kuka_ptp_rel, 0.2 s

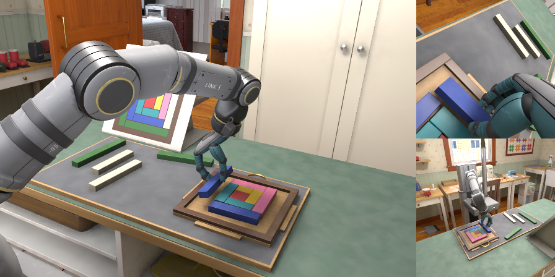R joints 38 45 23 66 1 79 -110, 491 -168 63, 0 -32 -95, -1 95 -32, 20, tips 12 22 105, 18 54 106, 3 54 105. Torso joints 486. Base. Camera -163 -468 466, 82 41 -39, 45 -89 4

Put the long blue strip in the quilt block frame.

PTP_REL {A1 -0.72, A2 0.34, A3 -0.50, A4 0.80, A5 -0.75, A6 -1.20, A7 0.81}
GRIP(4.7)
SET_thumb({thumb_x -0.1, thumb_y 1.0, thumb_z -0.2})
